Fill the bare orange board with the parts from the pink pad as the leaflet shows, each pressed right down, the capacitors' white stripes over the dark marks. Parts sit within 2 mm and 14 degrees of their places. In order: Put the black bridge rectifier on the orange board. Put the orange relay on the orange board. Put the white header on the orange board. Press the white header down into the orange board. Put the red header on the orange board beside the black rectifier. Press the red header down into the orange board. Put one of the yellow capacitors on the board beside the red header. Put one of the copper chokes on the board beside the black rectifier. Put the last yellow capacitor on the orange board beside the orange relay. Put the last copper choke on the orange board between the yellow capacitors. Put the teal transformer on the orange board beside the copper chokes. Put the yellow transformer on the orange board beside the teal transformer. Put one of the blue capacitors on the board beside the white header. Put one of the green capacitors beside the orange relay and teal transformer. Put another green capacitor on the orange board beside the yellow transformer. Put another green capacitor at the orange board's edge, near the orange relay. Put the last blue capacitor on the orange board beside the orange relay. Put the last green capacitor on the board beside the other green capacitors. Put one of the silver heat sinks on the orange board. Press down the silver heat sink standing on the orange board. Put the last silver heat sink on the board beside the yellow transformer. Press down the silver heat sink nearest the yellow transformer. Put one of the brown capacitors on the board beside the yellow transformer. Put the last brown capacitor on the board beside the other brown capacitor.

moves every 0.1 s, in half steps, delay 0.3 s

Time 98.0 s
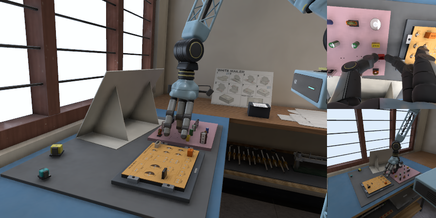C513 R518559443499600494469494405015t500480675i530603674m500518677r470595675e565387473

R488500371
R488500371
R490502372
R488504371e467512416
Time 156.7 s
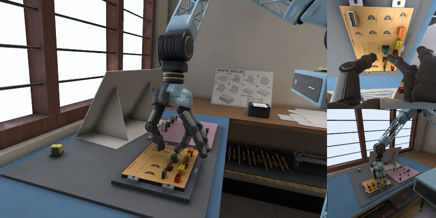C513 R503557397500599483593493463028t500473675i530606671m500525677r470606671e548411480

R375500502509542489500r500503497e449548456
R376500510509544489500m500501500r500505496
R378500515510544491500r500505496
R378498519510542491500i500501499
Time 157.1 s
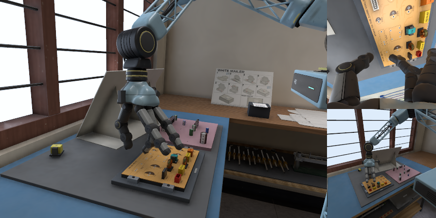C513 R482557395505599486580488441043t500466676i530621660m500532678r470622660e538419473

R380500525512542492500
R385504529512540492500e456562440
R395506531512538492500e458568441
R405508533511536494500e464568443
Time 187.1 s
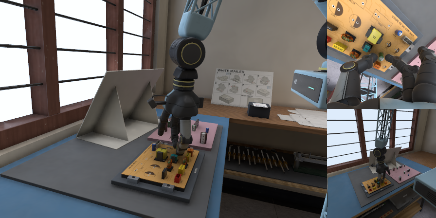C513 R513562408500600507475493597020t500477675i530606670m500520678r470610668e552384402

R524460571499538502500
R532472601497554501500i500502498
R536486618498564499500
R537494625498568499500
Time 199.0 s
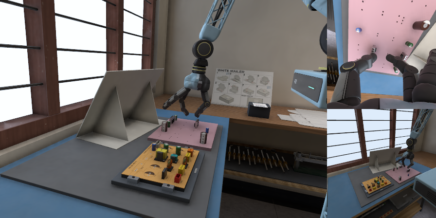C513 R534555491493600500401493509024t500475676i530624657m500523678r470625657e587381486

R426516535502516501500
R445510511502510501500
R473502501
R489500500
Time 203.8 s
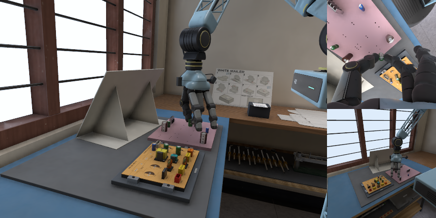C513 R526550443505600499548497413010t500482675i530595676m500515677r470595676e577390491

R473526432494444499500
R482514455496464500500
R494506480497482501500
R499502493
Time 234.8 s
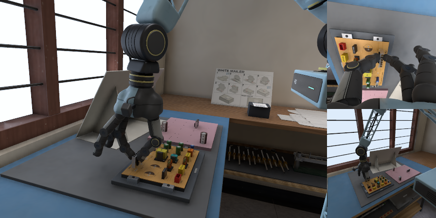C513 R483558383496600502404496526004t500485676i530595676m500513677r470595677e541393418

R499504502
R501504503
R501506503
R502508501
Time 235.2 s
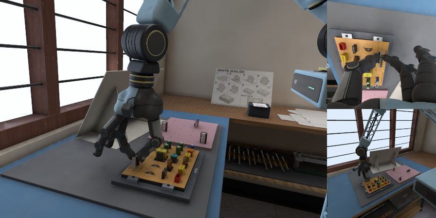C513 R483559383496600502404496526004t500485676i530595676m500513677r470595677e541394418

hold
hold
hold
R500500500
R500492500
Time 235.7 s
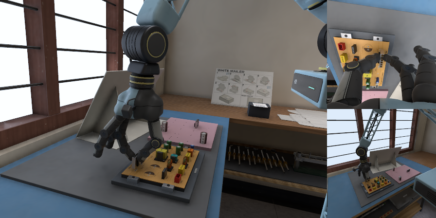C513 R483559383496600502404496526004t500486675i530595676m500513677r470595677e540394418

hold
hold
hold
hold
R500500500
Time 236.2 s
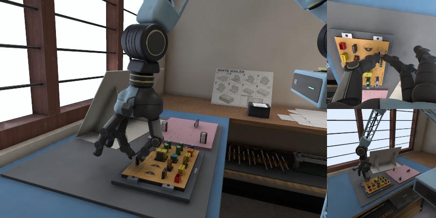C513 R483558383496600502404496526004t500485675i530595676m500513677r470595677e541393418

R500502500
R500504500
R501504503
R501506503
R502508501
R500508500t500508497m500488496
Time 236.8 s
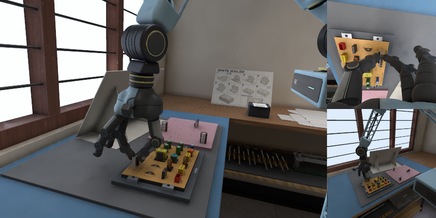C513 R483559383496600502404496526004t500485675i530595676m500513677r470595677e541394418

hold
hold
hold
R502500501
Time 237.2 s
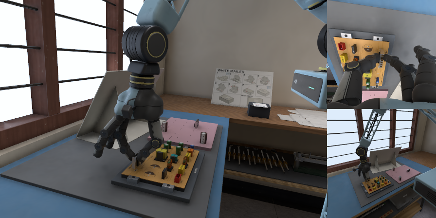C513 R483559383496600502404496526004t500486675i530595676m500513677r470595677e540394418

R502492501
hold
R500494500t500507497m500489495
Rt500506498m500490496
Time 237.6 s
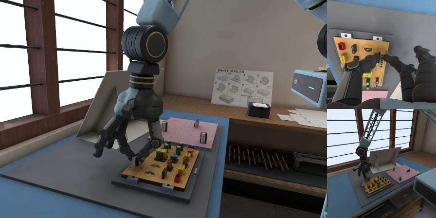C513 R483559383496600502404496526004t500486675i530595676m500514678r470595677e540394418

Rm500491496
Rt500505498
R500500500m500492497
hold
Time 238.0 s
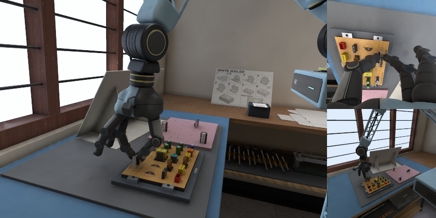C513 R483558383496600502404496526005t500485676i530595676m500513678r470595677e541393418

hold
R501502498
R501504498
R502506501
R502506501
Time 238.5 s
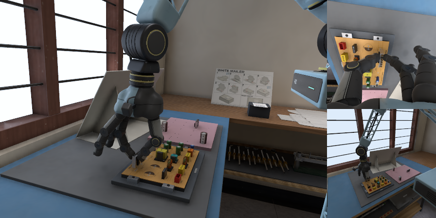C513 R483558383496600502404496526005t500485676i530595676m500513678r470595677e541393418

R502508501
R500506500
hold
hold
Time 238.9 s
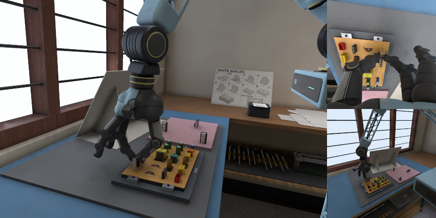C513 R484559383496600502404496526005t500485676i530595676m500513678r470595677e540394417

hold
Rt500503499m500496499
Rt500500499m500499500
Rt500499500m500501500
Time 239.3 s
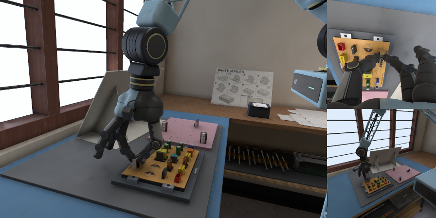C513 R484560383496600502404496526005t500485676i530595676m500513678r470595677e540394417

Rt500499500
Rt500499500m500501499
Rt500498500
Rt500494500i500502499m500505500r500502499
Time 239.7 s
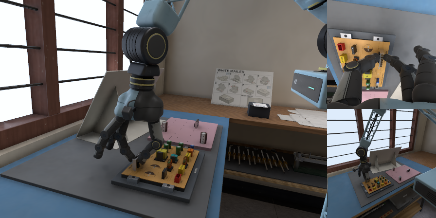C513 R484560383496600502404496526007t500484676i530595676m500514678r470595677e540394417

Ri500515492r500516491
Rt500496500i500520489r500522487
Ri500517490r500522486
R500494500i500514490r500515489
R500484500i500511491r500509493
R499474502i500509493
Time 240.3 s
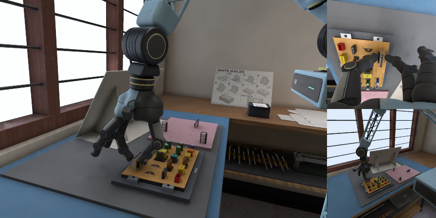C513 R484560383496600502404496526018t500478676i530607670m500519678r470608670e540394417

R495472507499502502500r500503497
R488480512500504504500
R481490518501506507500
R482500516501506507500
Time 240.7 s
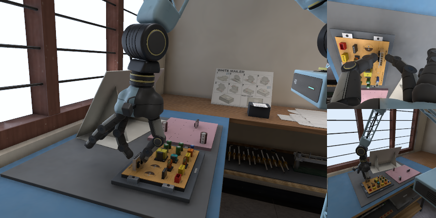C513 R484557383496600502404496526019t500478676i530622659m500520678r470623658e541393418

R486504512499506506500
R494510504
R499518502
R500522500
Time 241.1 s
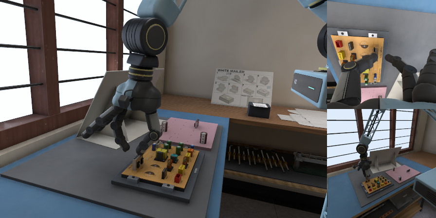C513 R480555386492600503405492529019t500478676i530624657m500520678r470624657e543391418

R499526502e486516496
R499526502e487514494
Rt500496503e491514492
hold
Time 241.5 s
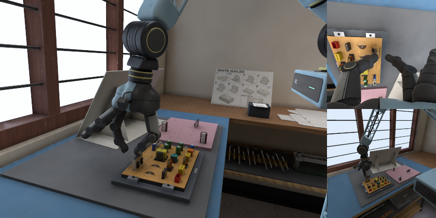C513 R480556386491600502405491531017t500480674i530624657m500520678r470625657e542392417

Rt500494504
Rt500493505
R497522503t500492505
R497506503t500491505
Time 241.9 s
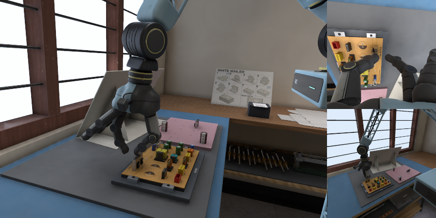C513 R480557386492600502405492531015t500482673i530624657m500520678r470625657e542392418

R497492501t500491505
R500480500t500491504
R504472502
R509466515t500501499
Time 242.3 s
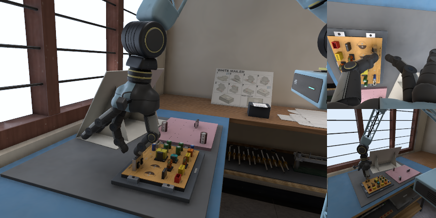C513 R480556386492600502405492531017t500480675i530624657m500520678r470625657e542392418

R519470532t500505498
R535480561t500505497
R550492587e531470550
R560500604e534472558
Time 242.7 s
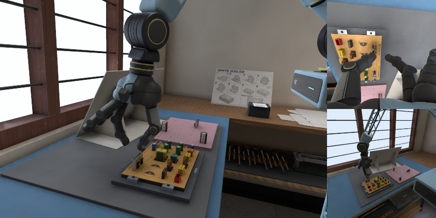C513 R481551388491600503405490531023t500473678i530624657m500520678r470625657e546388419

R563500610e536474559
R564500608e536476557
R563500610e537478560
R563500610e537482560
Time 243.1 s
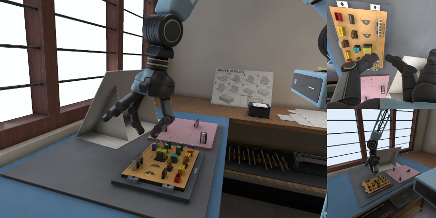C513 R491549406490599502405490531019t500477676i530624657m500520678r470625657e552382428

R563500610501500498500e539484561
R563500610e541486561
R563500610e542488564
R563500610e543490567
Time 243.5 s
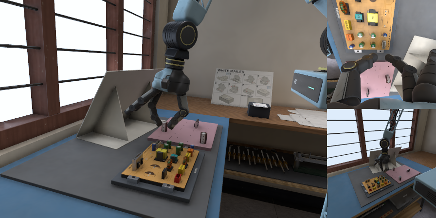C513 R504549428490599502405490531019t500477676i530624657m500520678r470625657e560377439

R563500610e545492567
R564506608e545498567
R564510608
R564520608
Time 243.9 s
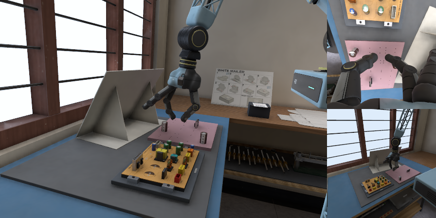C513 R516549450490600502405490530019t500477676i530624657m500520678r470625657e569374452

R562528608
R561534607
R557532599
R545524576501500498500
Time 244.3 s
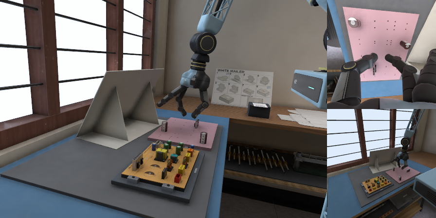C513 R529551472491600502405490530019t500477676i530624657m500520678r470625657e578374467

R530516548
R512508523
hold
hold
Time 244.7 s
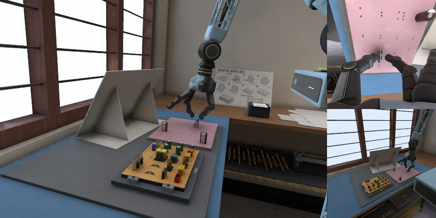C513 R540557490491600502405491530019t500477676i530624657m500520678r470625657e584379481

hold
R499508497
R499516497500502500500
R499522497
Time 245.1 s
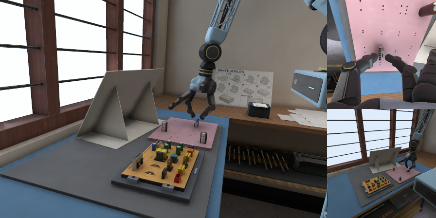C513 R541558492491600502405491530019t500477676i530624657m500520678r470625657e585380483

R501522498
R502518501
R500512500t500501500m500498500
Rt500505500m500495500
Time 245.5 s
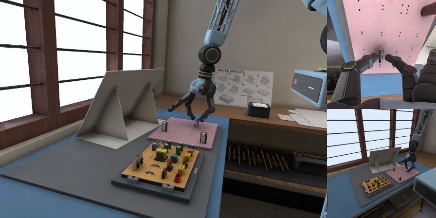C513 R540561492492600502405491531019t500477676i530624657m500520678r470625657e582381482

hold
Rt500505500m500495500
Rt500502500m500499500
Rt500503499i500499501m500495498r500499501
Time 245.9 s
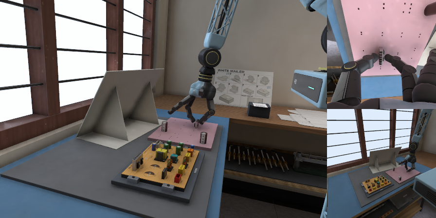C513 R541563492491600502405491531014t500480676i530624657m500517678r470625657e578383482

Rt500506498i500495504m500489496r500494505
Rt500509496i500493506m500485494r500493506
Ri500492506m500487495r500492506
R500496500t500509496i500492506r500492506
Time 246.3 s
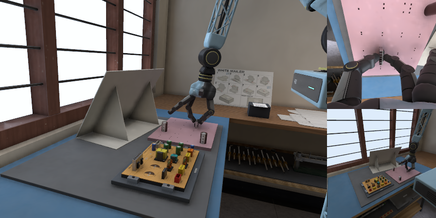C513 R541563492491600502405491531007t500483676i530624658m500514678r470624657e578383482

R500490500i500492506r500492506
R500476500t500508497i500492505r500492505
R498460499502498501500i500492505r500492505
R493434491503488499500i500492505r500492505e567460496
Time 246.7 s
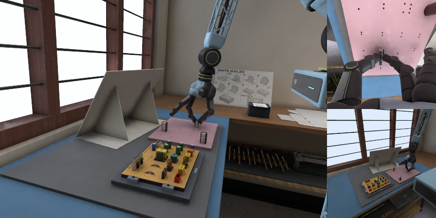C513 R541563492491600502405491531004t500484675i530614665m500512677r470614665e578383482

R487418475502476496500i500492505r500492505e582456496
R476424455502454496500i500492504r500492504
R463448434502434494500r500492504
R454474421503420493500
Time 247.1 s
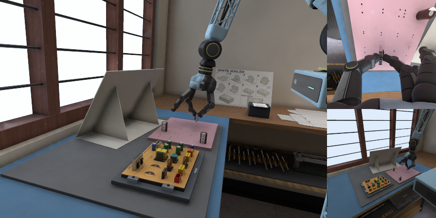C513 R540553490492600503404491526004t500484675i530605672m500512677r470605671e586378481

R451492418503416493500i500496502r500496502
R452500418501416494500
R451502418501416494500e468528523
R451500418501416494500e466532524
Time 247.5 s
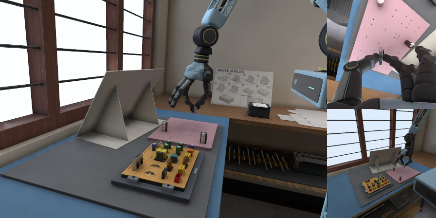C513 R532543477495600503402495479004t500484675i530598675m500512677r470596675e594373478

R452500418501416494500e462536523
R452500418500418496500e458538521
R451500418498418495500
R451500418498416495500
